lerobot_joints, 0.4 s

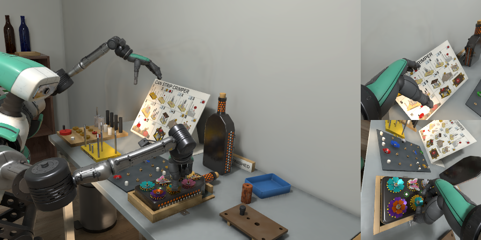R joints 121 59 -87 71 123 -83 -59, 626 -317 69, 0 0 -100, 30 95 0, 22, tips 16 21 106, 17 72 108, 7 44 74, -10 40 66, -21 39 59. L joints 141 55 -81 80 92 -75 35, 666 265 296, 20 -31 -93, -98 -4 -19, 96, tips 15 12 123, 21 -106 124, 4 -106 125, -13 -107 122, -28 -104 102. Torso joints 76. Base. Camera 354 -1146 555, 31 90 -30, 95 -31 4
{"right_j1.pos": 121.4, "right_j2.pos": 59.3, "right_j3.pos": -86.6, "right_j4.pos": 70.9, "right_j5.pos": 122.7, "right_j6.pos": -83.1, "right_j7.pos": -59.1, "right_grip.pos": 23, "right_thumb_x.pos": 16.3, "right_thumb_y.pos": 21.3, "right_thumb_z.pos": 106.5, "right_index_x.pos": 16.6, "right_index_y.pos": 72.4, "right_index_z.pos": 107.9, "right_middle_x.pos": 6.6, "right_middle_y.pos": 43.5, "right_middle_z.pos": 73.8, "right_ring_x.pos": -9.6, "right_ring_y.pos": 40.1, "right_ring_z.pos": 65.7, "right_little_x.pos": -21.1, "right_little_y.pos": 39.3, "right_little_z.pos": 59.1, "left_j1.pos": 141.0, "left_j2.pos": 55.2, "left_j3.pos": -81.0, "left_j4.pos": 80.2, "left_j5.pos": 91.6, "left_j6.pos": -74.5, "left_j7.pos": 35.5, "left_grip.pos": 100, "left_thumb_x.pos": 15.1, "left_thumb_y.pos": 12.0, "left_thumb_z.pos": 123.1, "left_index_x.pos": 21.1, "left_index_y.pos": -105.7, "left_index_z.pos": 124.2, "left_middle_x.pos": 4.0, "left_middle_y.pos": -106.2, "left_middle_z.pos": 125.3, "left_ring_x.pos": -12.5, "left_ring_y.pos": -106.9, "left_ring_z.pos": 121.5, "left_little_x.pos": -28.1, "left_little_y.pos": -104.4, "left_little_z.pos": 102.2, "t1.pos": 76.1, "forward.pos": 0.0, "left.pos": 0.0, "turn_left.pos": 0.0}

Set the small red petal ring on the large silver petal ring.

{"right_j1.pos": 124.2, "right_j2.pos": 64.0, "right_j3.pos": -88.4, "right_j4.pos": 86.4, "right_j5.pos": 122.9, "right_j6.pos": -78.6, "right_j7.pos": -50.3, "right_grip.pos": 24, "right_thumb_x.pos": 16.3, "right_thumb_y.pos": 20.4, "right_thumb_z.pos": 106.5, "right_index_x.pos": 16.7, "right_index_y.pos": 73.4, "right_index_z.pos": 107.9, "right_middle_x.pos": 6.6, "right_middle_y.pos": 43.5, "right_middle_z.pos": 73.9, "right_ring_x.pos": -9.6, "right_ring_y.pos": 40.1, "right_ring_z.pos": 65.8, "right_little_x.pos": -21.7, "right_little_y.pos": 39.3, "right_little_z.pos": 58.6, "left_j1.pos": 140.8, "left_j2.pos": 55.4, "left_j3.pos": -81.1, "left_j4.pos": 80.5, "left_j5.pos": 91.6, "left_j6.pos": -74.3, "left_j7.pos": 35.6, "left_grip.pos": 100, "left_thumb_x.pos": 15.1, "left_thumb_y.pos": 12.0, "left_thumb_z.pos": 123.1, "left_index_x.pos": 21.1, "left_index_y.pos": -105.7, "left_index_z.pos": 124.2, "left_middle_x.pos": 4.0, "left_middle_y.pos": -106.2, "left_middle_z.pos": 125.3, "left_ring_x.pos": -12.5, "left_ring_y.pos": -106.9, "left_ring_z.pos": 121.5, "left_little_x.pos": -28.1, "left_little_y.pos": -104.4, "left_little_z.pos": 102.2, "t1.pos": 77.4, "forward.pos": -0.1, "left.pos": 0.0, "turn_left.pos": 0.0}
